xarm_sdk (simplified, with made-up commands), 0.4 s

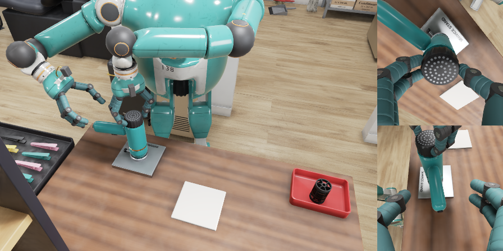R 409 -261 194, 24 72 -65, 95 -32 0, 85, tips 0 -52 145, 12 50 146, -12 51 146. L 431 -136 189, 0 0 -100, -41 91 0, 45, tips 0 33 145, 12 -30 146, -12 -30 146. Base. Camera 1079 7 763, -73 2 -69, 2 100 1
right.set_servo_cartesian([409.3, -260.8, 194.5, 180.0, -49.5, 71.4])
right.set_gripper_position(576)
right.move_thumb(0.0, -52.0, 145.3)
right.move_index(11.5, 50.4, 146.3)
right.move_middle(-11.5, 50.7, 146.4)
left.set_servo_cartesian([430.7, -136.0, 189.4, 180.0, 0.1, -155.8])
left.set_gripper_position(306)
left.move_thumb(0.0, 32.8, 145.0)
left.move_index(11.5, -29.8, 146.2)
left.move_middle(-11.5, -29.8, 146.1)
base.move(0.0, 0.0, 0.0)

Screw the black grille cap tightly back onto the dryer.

right.set_servo_cartesian([409.1, -261.2, 194.3, 180.0, -49.5, 71.4])
right.set_gripper_position(580)
right.move_thumb(0.0, -52.2, 145.3)
right.move_index(11.5, 50.8, 146.3)
right.move_middle(-11.5, 50.9, 146.3)
left.set_servo_cartesian([429.6, -137.6, 189.5, 179.7, -0.1, -137.7])
left.set_gripper_position(368)
left.move_thumb(0.0, 38.2, 145.0)
left.move_index(11.5, -35.7, 146.3)
left.move_middle(-11.5, -35.6, 146.2)
